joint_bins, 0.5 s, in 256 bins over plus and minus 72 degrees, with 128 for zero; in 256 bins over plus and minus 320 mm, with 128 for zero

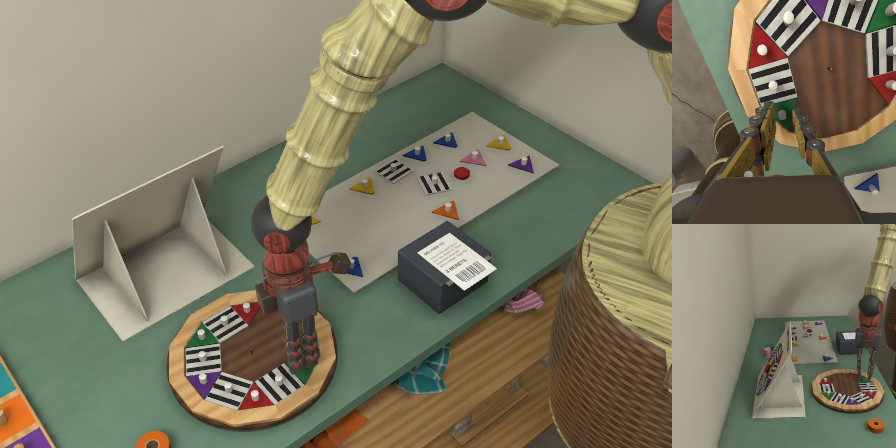R joints -30 33 38 85 0 24 -30, 516 276 58, 0 0 -100, 86 -50 0, 24. Torso joints 369. Camera -24 866 1066, 44 -58 -68, -82 -57 -5

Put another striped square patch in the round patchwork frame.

148 121 129 134 129 128 109 46 128
